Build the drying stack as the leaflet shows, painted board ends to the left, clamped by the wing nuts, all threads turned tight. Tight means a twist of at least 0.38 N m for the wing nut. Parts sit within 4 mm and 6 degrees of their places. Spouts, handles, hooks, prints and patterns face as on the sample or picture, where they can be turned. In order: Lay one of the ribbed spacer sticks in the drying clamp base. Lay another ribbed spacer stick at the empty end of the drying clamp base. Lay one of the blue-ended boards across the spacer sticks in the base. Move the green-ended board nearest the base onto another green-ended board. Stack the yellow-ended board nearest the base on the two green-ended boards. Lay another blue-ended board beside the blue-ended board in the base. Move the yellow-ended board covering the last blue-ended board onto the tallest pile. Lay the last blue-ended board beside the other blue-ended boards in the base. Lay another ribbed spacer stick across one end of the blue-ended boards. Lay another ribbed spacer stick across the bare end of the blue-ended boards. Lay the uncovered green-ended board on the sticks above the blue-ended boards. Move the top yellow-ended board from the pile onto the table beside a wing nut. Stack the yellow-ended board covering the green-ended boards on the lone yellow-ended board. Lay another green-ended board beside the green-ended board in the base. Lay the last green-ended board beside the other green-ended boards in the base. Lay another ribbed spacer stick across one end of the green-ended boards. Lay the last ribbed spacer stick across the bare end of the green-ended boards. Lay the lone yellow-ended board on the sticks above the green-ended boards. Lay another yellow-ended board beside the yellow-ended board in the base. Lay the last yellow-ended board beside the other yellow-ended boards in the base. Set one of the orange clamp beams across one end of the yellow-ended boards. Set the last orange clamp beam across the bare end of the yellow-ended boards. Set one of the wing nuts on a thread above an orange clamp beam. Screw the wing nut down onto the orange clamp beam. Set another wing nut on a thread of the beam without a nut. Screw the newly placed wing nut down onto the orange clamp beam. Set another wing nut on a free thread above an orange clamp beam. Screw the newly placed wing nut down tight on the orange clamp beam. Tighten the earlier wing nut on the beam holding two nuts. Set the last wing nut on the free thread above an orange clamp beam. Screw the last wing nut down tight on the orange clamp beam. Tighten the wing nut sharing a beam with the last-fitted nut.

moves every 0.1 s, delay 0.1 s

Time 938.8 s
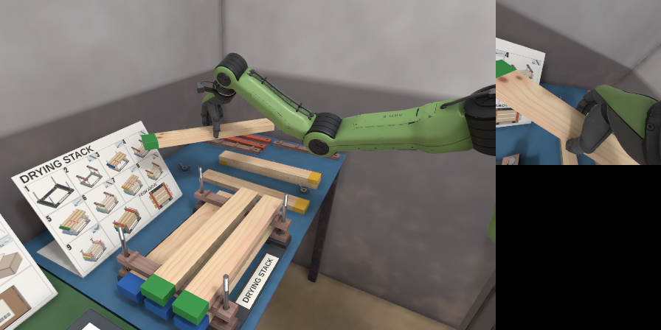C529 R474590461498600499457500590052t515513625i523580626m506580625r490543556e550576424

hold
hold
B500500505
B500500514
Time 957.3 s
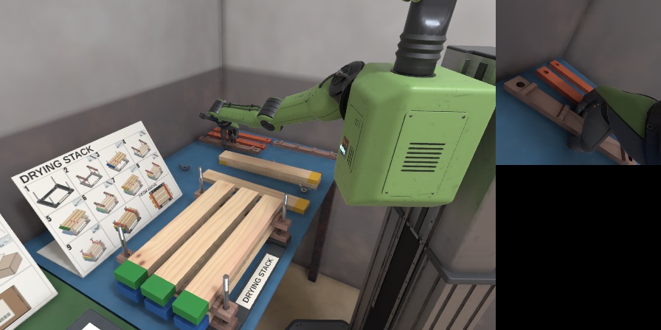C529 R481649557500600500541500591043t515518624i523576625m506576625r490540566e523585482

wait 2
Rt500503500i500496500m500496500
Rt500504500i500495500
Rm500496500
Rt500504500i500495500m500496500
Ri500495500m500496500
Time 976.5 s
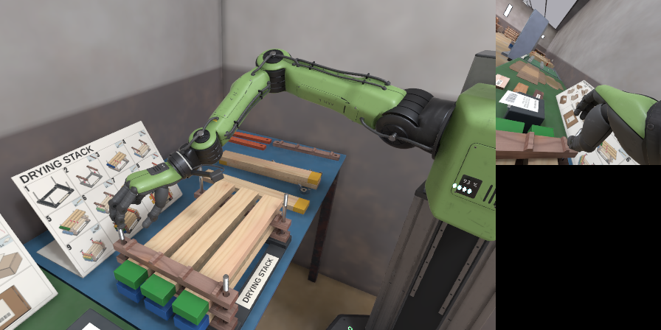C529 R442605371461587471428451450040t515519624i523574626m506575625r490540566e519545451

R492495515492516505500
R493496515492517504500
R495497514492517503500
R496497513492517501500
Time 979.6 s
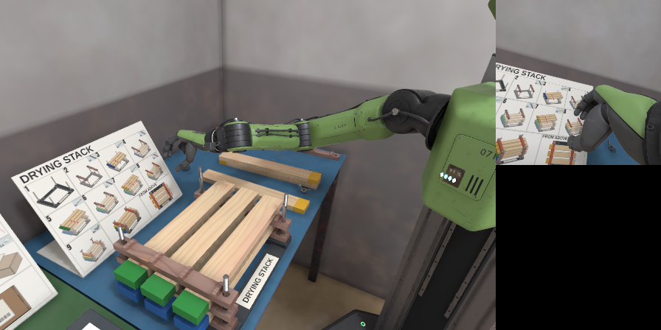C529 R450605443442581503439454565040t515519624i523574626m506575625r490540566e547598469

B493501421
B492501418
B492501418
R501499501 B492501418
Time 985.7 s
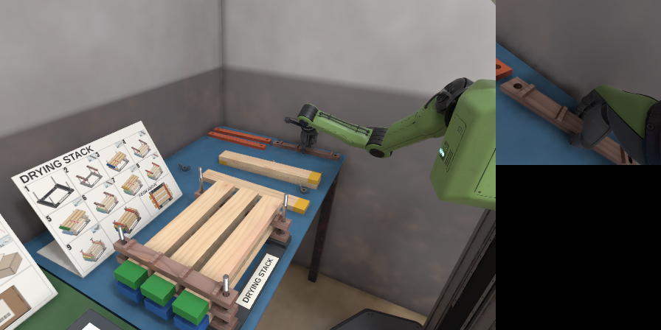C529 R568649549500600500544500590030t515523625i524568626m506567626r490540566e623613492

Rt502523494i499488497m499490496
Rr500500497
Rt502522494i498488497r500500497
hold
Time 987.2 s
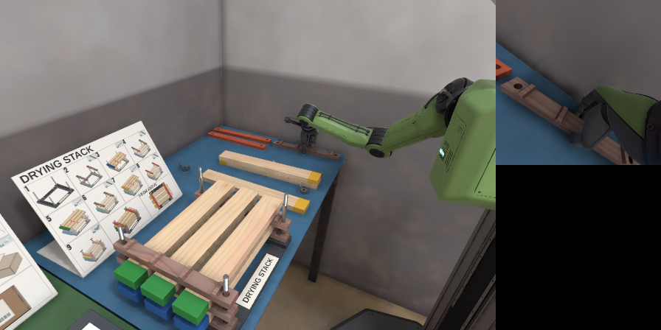C529 R568647549500600500544500590026t515525624i523566626m506566625r490542556e623612492

R498462503505497501500
R498457501507496502500
R500456498508496503500
R502462493508496502500
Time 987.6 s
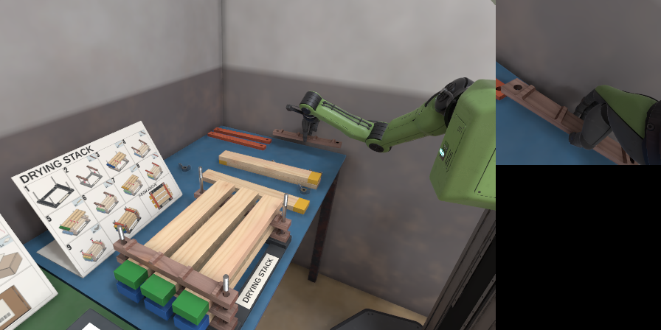C529 R568632550499600507540494591026t515525624i523566626m506566625r490542556e624608496

R503468490507495502500
R500471486509493503500
R498472483510492505500
R500476481510491505500
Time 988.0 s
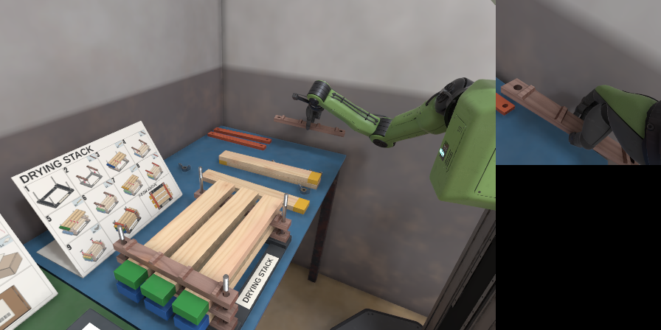C529 R568617547494598519533484593026t515525624i523566626m506566625r490542556e628606499

R503482479509491504500
R507490479508492502500
R510496481507493501500
R511500486505495499500
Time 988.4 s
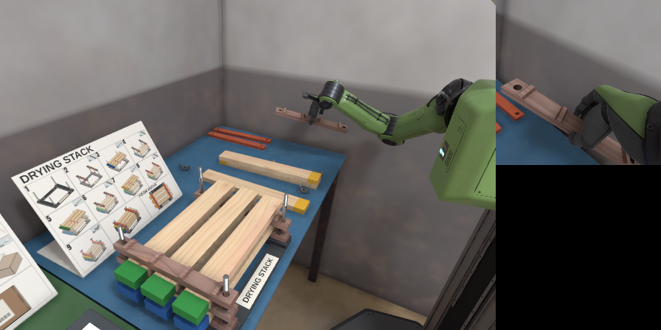C529 R569609539485594532523472593026t515525624i523566626m506566625r490542556e637604500

R510502490503497498500
R506502495
hold
R500500500500500500500
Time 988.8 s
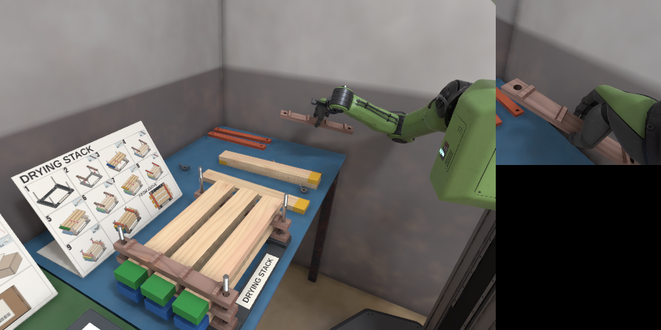C529 R573609534485592537517466592026t515525624i523566626m506566625r490542556e644602501

hold
hold
hold
B499500506
B496500516
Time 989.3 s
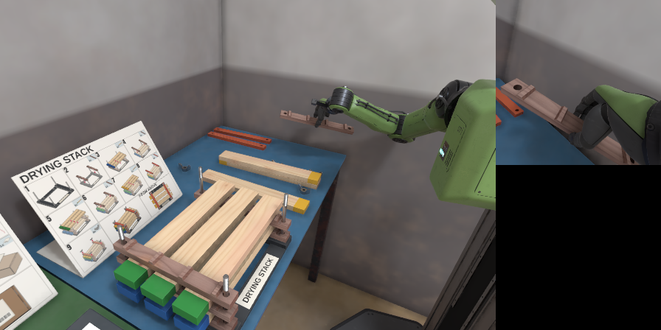C529 R573609534485592537517466592026t515525624i523566626m506566625r490542556e644602501

B493500529
R500499499 B491500540
R499499499 B490499551
R499499499 B488499559
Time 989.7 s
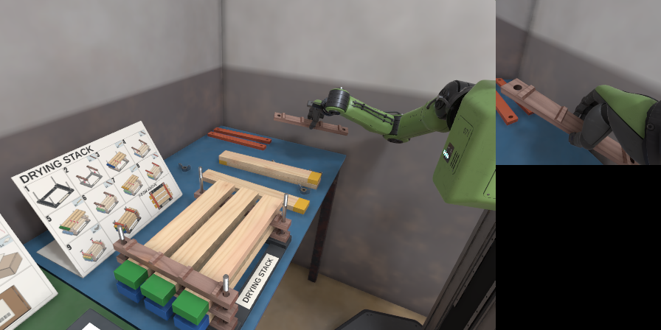C529 R564609528482592535510466593026t515525624i523566626m506566625r490542556e638603501

B486499566
R500499499 B484499571
B483499576
B483499578
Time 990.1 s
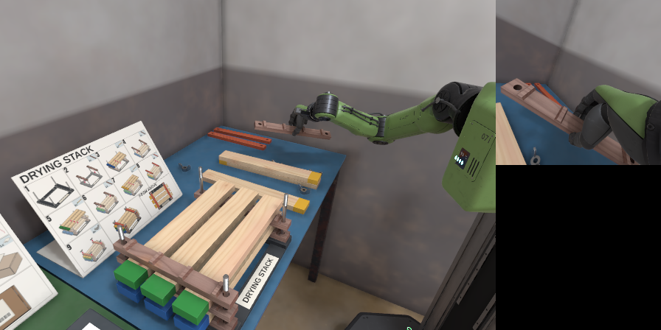C529 R543609509476592531492466594026t515525624i523566626m506566625r490542556e621603496

R500500499500500500500 B483499579
B483499577
B484499574
B485499569
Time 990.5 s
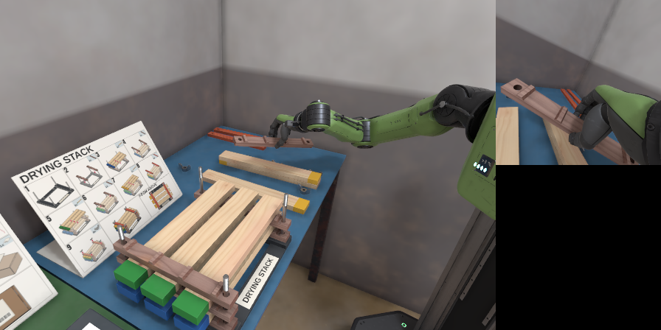C529 R526609485470592525473466590026t515525624i523566626m506566625r490542556e603603487

B487499562
B488499553
B490499543
Ri499488496m500492497r500501500 B493500532
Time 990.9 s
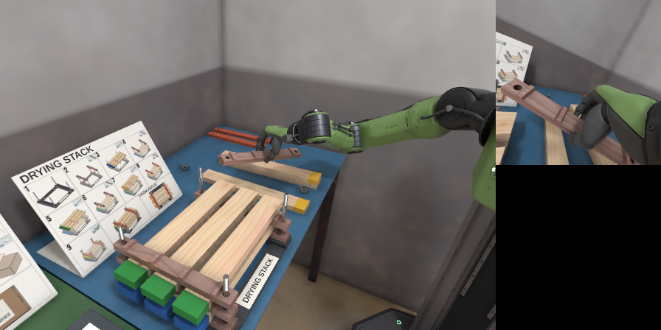C529 R515609458465592519455466583026t515525624i523566626m506566625r490542556e590603476

B496500521
R500500500 B498500510
R500500501
hold
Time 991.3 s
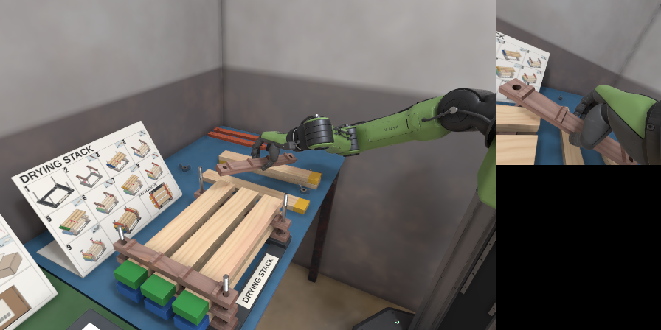C529 R512609446464592516448466579026t514525624i524566625m506566625r490543556e586603472

hold
hold
R506503505503500500500
R511507510505499500500
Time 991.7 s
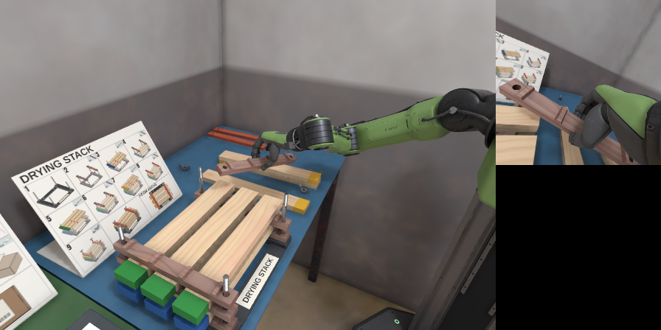C529 R512609447464592516448466579026t514525624i524566625m506566625r490543556e586603472

R508507509506497500500
R500505505505495502500
R490505501504490504500
R482505498504485505500
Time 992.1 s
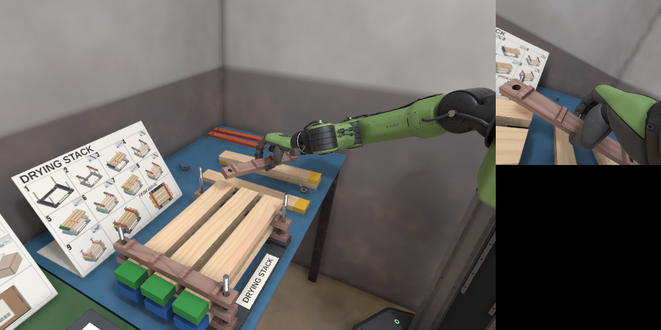C529 R515612450463590521446460575026t514525624i524566625m506566625r490543556e590598479

R479505496504483505500
R478505495503482504500
R477505493502482504500
R477504493502482503500
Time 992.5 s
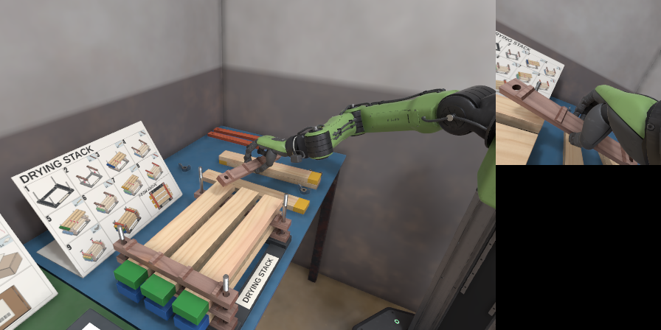C529 R505614449451586516433451556026t514525624i524566625m506566625r490543556e592588486

R479503492502482502500
R480502492502481501500
R482502492502481501500
R483501491502481500500
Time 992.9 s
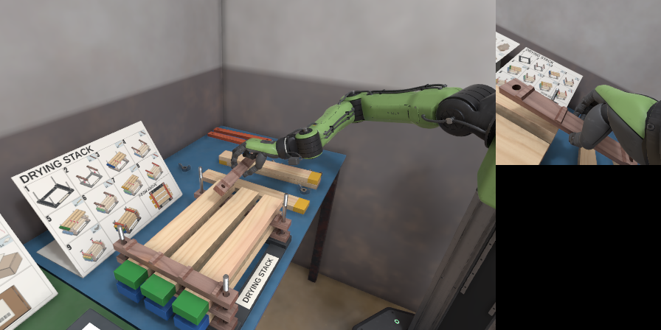C529 R497616446446584507423448538026t514525624i524566625m506566625r490543556e591577489

R485500491502482499500
R486499491502482499500
R488499491502482498500
R490497491502482498500
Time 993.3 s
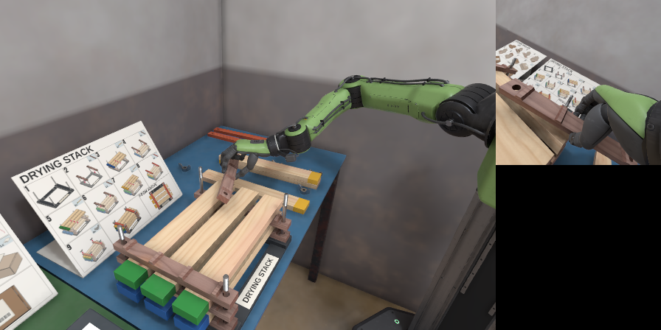C529 R489616442447585493415448510026t514525624i524566625m506566625r490543556e588566490

R492496491502481497500
R494494492502481496500
R496493492502482496500
R498492492502483496500
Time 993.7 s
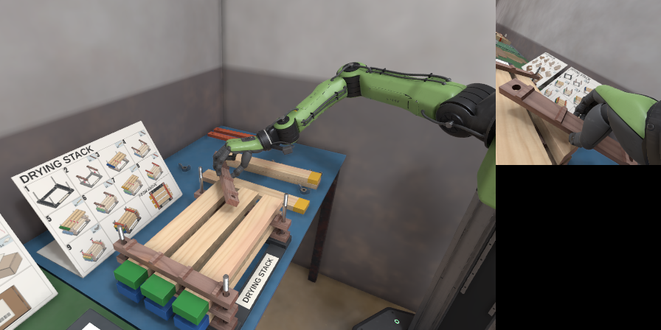C529 R485615438455587482414452485026t514525624i524566625m506566625r490543556e584555488

R500490492503483495500
R501488492503482495500
R502487492503482495500
R504486492504483494500
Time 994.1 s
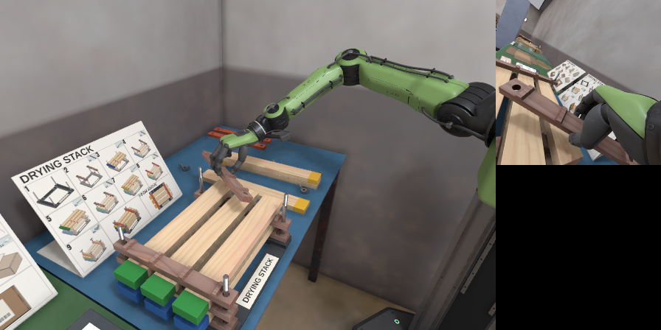C529 R485611435467591475418459461026t514525624i524566625m506566625r490543556e580545485

R505484492505483493500
R507482491505483493500t504522493i498488496m500492498
R508481490505484493500
R509480490505484493500
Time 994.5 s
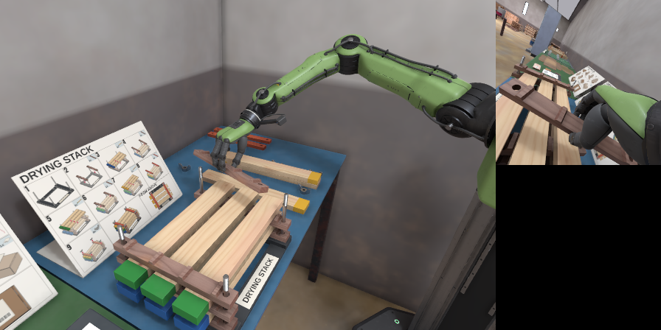C529 R487606432480595474426468441026t514525624i524566625m506566625r490543556e575535478

R510480489506484493500
R511481487507484494500
R511484485507486494500
R511489485507488495500
